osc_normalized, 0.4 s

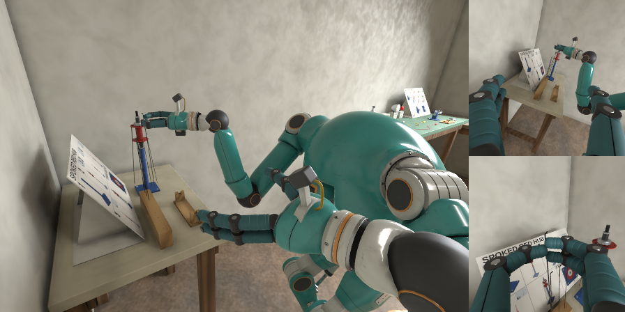R 661 -208 355, 95 -30 -2, -30 -95 1, 0, tips 0 -8 129, 12 5 130, -12 5 130. L 450 239 329, 51 -85 -11, -82 -52 21, 126, tips 0 75 145, 12 -74 147, -12 -74 147. Base. Camera 534 548 525, -20 -91 -37, -98 21 2

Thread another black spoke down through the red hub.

[0.080, -0.320, 0.438, 0.009, 0.062, 0.305, 0.99, 0.000, 0.000, 0.000, 0.000, 0.000, 0.000, 0.000, 0.000, 0.000, 0.000, 0.000, 0.000, 0.000, 0.000, 0.000, -1.00, 0.000, 0.000, 0.000, 0.000, 0.000, 0.000, 0.000, 0.000, 0.000, 0.000, 0.000, 0.000]
